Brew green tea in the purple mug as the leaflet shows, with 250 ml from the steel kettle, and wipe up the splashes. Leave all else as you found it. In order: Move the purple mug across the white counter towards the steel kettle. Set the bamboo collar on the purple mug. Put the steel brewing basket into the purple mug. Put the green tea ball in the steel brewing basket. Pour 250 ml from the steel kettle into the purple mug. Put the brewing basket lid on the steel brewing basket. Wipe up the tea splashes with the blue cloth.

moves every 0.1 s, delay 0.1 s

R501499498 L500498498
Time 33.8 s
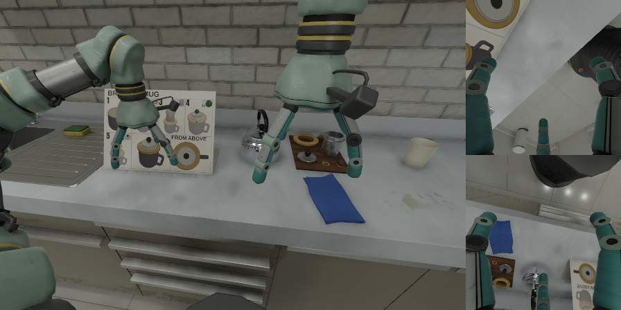C532 R524541315500600500409500542142t500418647i571541647m429541647e575492268 L441567358500600500591500458142t500582647i571459647m429459647e389531318 E525532

E490500
E465500
L501499499 E430500
E399500
E382500
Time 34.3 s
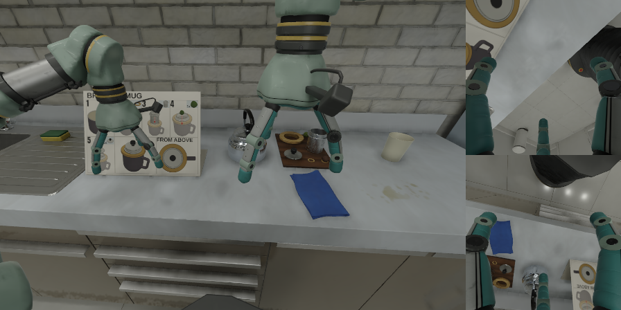C532 R509541318500600500404500527142t500418647i571541647m429541647e568492281 L421567347500600500596500473142t500582647i571459647m429459647e376531299 E515532

E385500
E407500
E442500
hold
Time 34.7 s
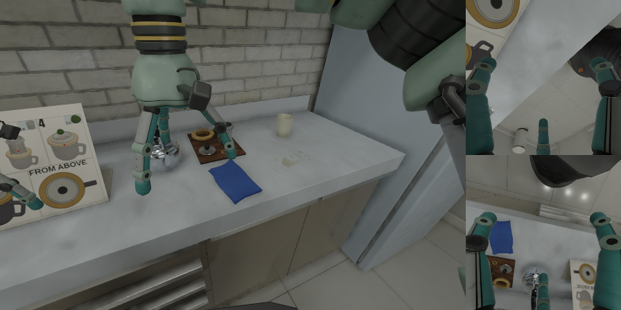C532 R472541316500600500401500486142t500418647i571541647m429541647e541492305 L380567307500600500599500514142t500582647i571459647m429459647e358531244 E491532

R501499499
hold
hold
hold
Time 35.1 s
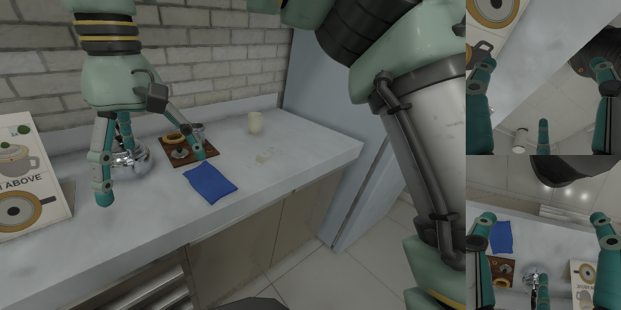C532 R464541313500600500403500476142t500418647i571541647m429541647e534492309 L373567295500600500597500524142t500582647i571459647m429459647e357531230 E486532

hold
L501497499
R501495499e498497501 L501494499e500496502
R501489499e498492501 L501489499e500491502
R501482499e498484501 L502482499e500483502
R502475499e498478500 L502475499e500477502
R502469499e498473498 L502468499e501471502
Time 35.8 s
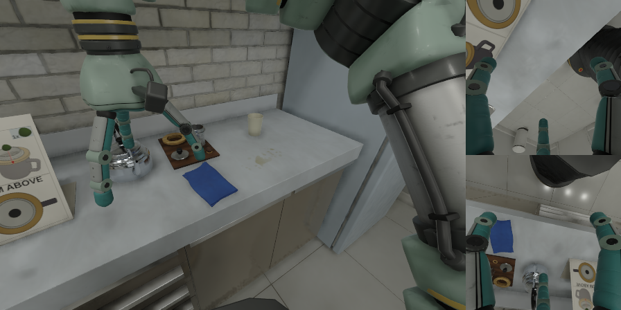C532 R464541313500600500403500476142t500418647i571541647m429541647e534491309 L373567294500600500597500524142t500582647i571459647m429459647e357530230 E486533

R502466499e497472498 L501466499e501470502
R502468499e497473499 L501468499e501471502
R501471499e498474500 L501470499e500473502
R501473499e498474501 L501472499e500473502
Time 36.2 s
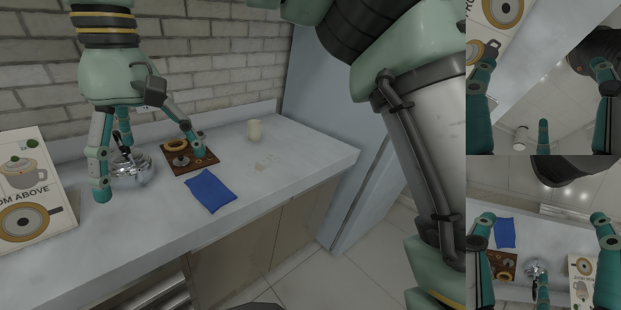C532 R464539313500600500403500476142t500418647i571541647m429541647e533491308 L373565294500600500597500524142t500582647i571459647m429459647e357529230 E486532

R501471499e498473500 L501470499e500472502
R502471499e498473500 L502470499e500472502
R502471499e498474500 L502470499e500472502
R502474499e498475502 L502473499e500474502
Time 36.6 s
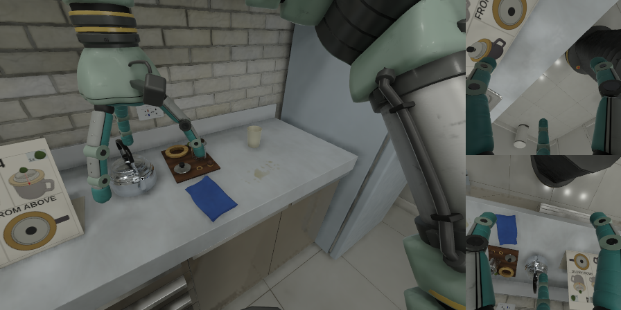C532 R464539313500600500403500476142t500418647i571541647m429541647e533490308 L373565294500600500597500524142t500582647i571459647m429459647e357529230 E486532

R502473499e498475502 L501473499e500473501
R502473499e498474502 L501473499e500473501
R502470499e498473500 L501470499e500472502
R502471499e498473500 L502470499e500472502
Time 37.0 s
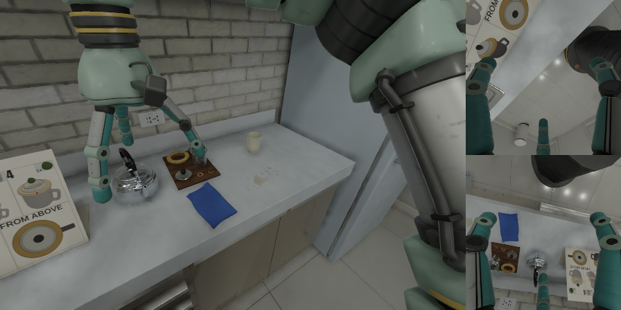C532 R464540313500600500403500476142t500418647i571541647m429541647e534490308 L373565294500600500597500524142t500582647i571459647m429459647e357529230 E486532

R502473499e498474501 L502472499e500474502
R501478499e498477504 L502477499e499476501
R501485499e498483504 L501485499e499483501
R501492499e498492503 L501492499
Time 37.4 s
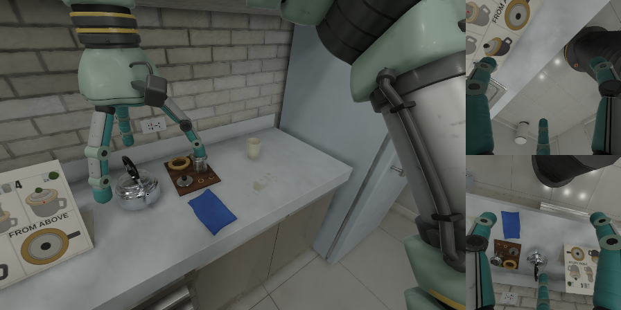C532 R464540313500600500403500476142t500418647i571541647m429541647e534492308 L373565294500600500597500524142t500582647i571459647m429459647e357531230 E486532

hold
hold
hold
hold
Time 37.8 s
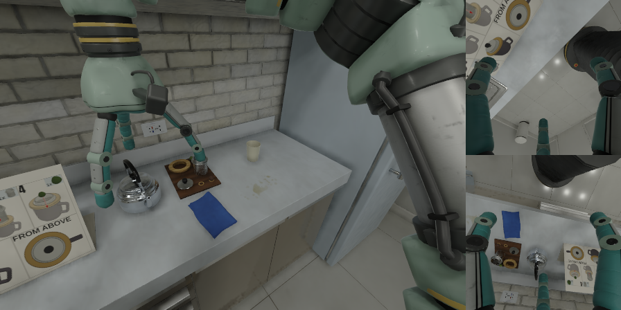C532 R464541313500600500403500476142t500418647i571541647m429541647e534492309 L373567294500600500597500524142t500582647i571459647m429459647e357531230 E486532

hold
hold
B499503497
B497510489
B495518479
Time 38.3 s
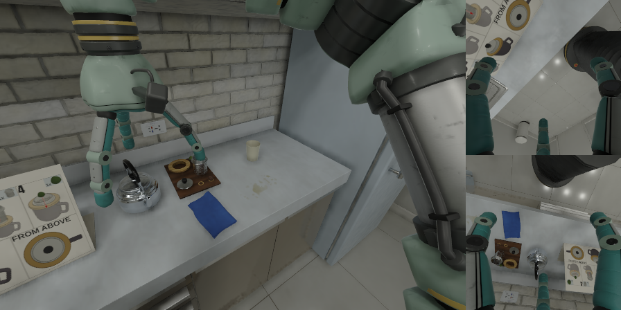C533 R463541313500600500403500476142t500418647i571541647m429541647e532492308 L372566294500600500597500524142t500582647i571459647m429459647e356531229 E486532

B494526470
B492534462
B490542454
B489547447
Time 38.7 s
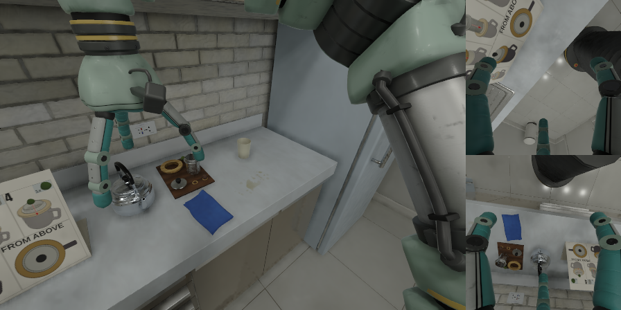C532 R463541313500600500403500476142t500418647i571541647m429541647e532492308 L372567294500600500597500524142t500582647i571459647m429459647e356531229 E486532

B489552442
B488556437
B487559434
B487561432
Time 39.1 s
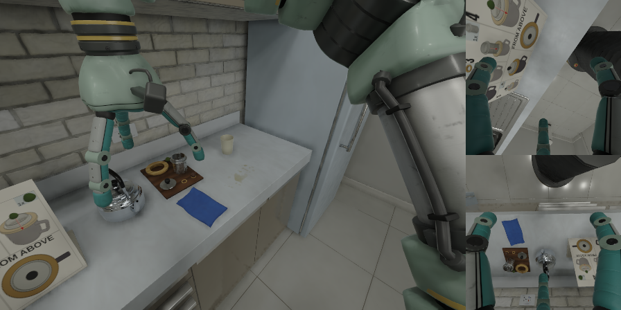C532 R463541313500600500403500476142t500418647i571541647m429541647e533492311 L372567294500600500597500524142t500582647i571459647m429459647e359531228 E486532

B487562432
B487561432
B487558435
B488554439
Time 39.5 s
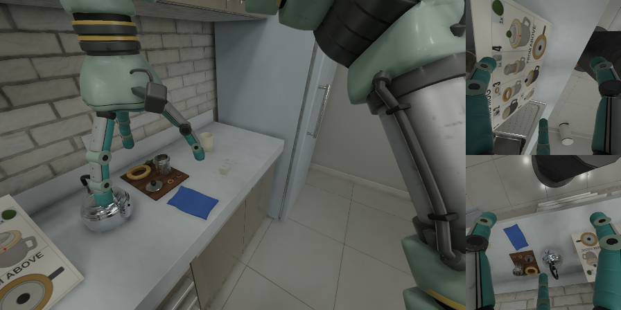C532 R464541313500600500403500476142t500418647i571541647m429541647e534492310 L373567295500600500597500524142t500582647i571459647m429459647e358531231 E486532

B489550444
B490545449
B491539456
B492531465
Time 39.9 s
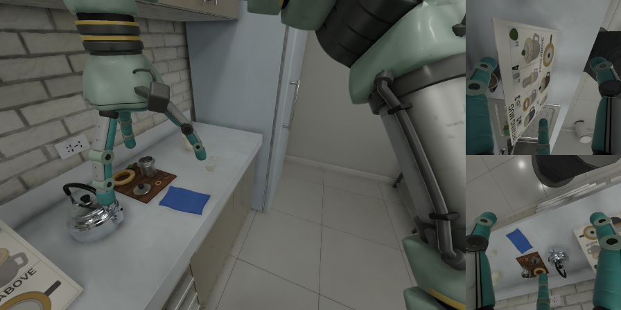C532 R464541313500600500403500476142t500418647i571541647m429541647e535492310 L373567295500600500597500524142t500582647i571459647m429459647e358531231 E486532

B494523474
B496515483
hold
hold
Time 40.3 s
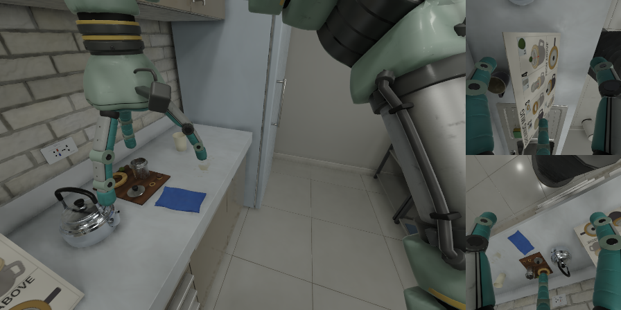C532 R464541313500600500403500476142t500418647i571541647m429541647e536492310 L374567295500600500597500524142t500582647i571459647m429459647e359531231 E486532

hold
B500500499 E506500
E527501
E558502
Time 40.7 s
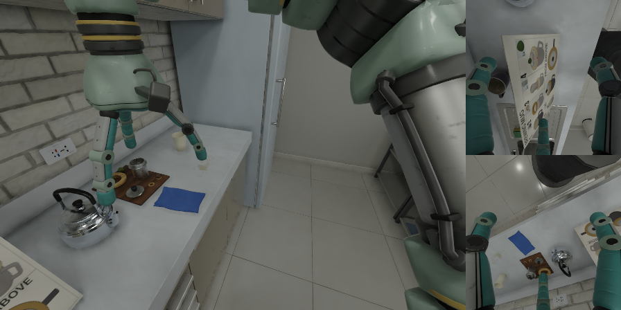C532 R465541313500600500403500477142t500418647i571541647m429541647e534492308 L373566296500600500597500523142t500582647i571459647m429459647e357531231 E486532

E593503
E621504
E637505
E639505
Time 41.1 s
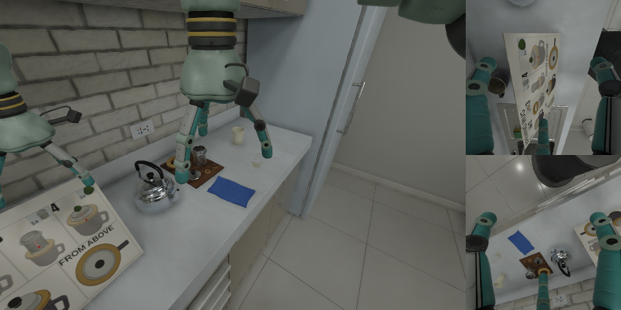C533 R505541319500600500402500522142t500418647i571541647m429541647e566492284 L415566343500600500598500478142t500582647i571459647m429459647e373531293 E512533

E625504
E598503
E562502
hold
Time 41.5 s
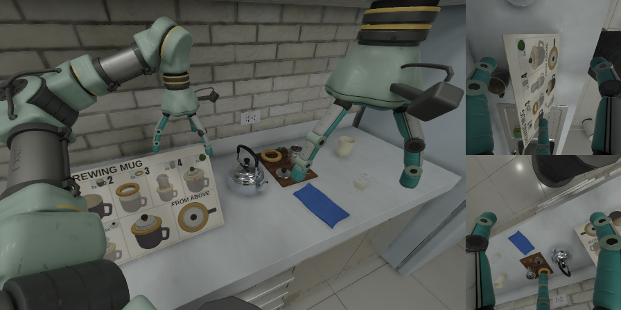C534 R544541307500600500422500563142t500418647i571541647m429541647e582492248 L474566368500600500578500437142t500582647i571459647m429459647e413531342 E539534

hold
hold
hold
hold
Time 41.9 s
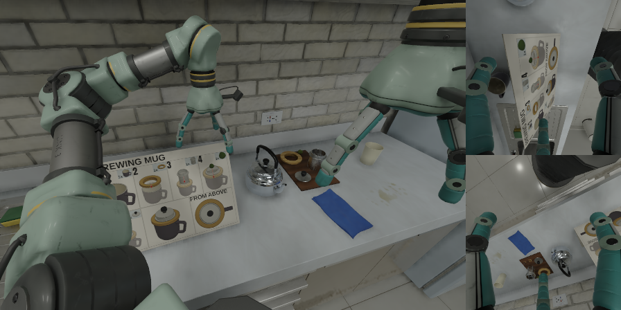C534 R547540304500600500425500566142t500418647i571541647m429541647e583492244 L480566369500600500575500434142t500582647i571459647m429459647e418531345 E541534

hold
L488499512500495500500t500497500i498501500m502501500
L475498526500490500500t500494502i492505503m508505503
L463498540500484500500t500497500i497501500m503501500
L457498545501482500500t500495501i493504502m507504502
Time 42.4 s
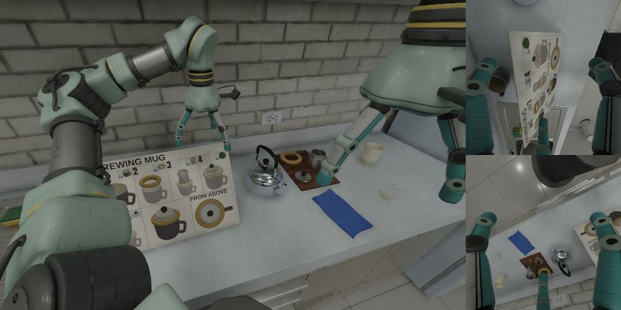C534 R547540305500600500425500566142t500418647i571541647m429541647e583492245 L476566374500600499579500439139t500578648i567462648m433462648e416531345 E541534

L453499547501480500500t500484503i480512504m520512504
L452501546501479501500t500498499i499501499m501501499
L451504544501478501500t500501498i503498497m497498497
L450509542500478501500t500504497i506496496m494496496
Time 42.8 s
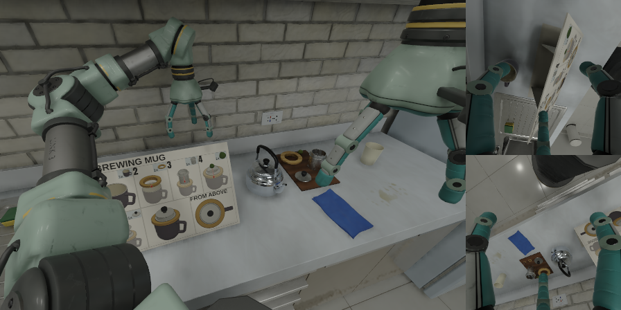C534 R547540304500600500425500566142t500418647i571541647m429541647e583492244 L461566390501600499591499459119t500570648i558467650m442467650e414532343 E541534

L450517539501478501500t500498499i501500498m499499498
L450525535501478501500t500491501i491506501m509506501
L453535529501480501500t500479501i476514501m524514501
L456542524501481500500t500497500i497501500m502502500
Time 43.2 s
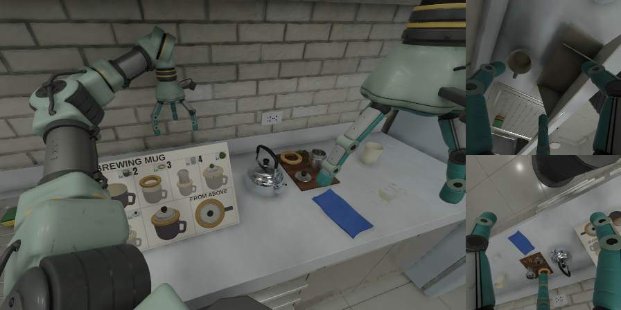C534 R547540304500600500425500566142t500418647i571541647m429541647e583492244 L444573404500600499599500483113t500566647i556468648m444468648e413536344 E541534

L462550518501484500500t500506499i507496499m493496499
L467555513501486500500i512493498
L473558508501489501500
L477559505501491501500m498499499
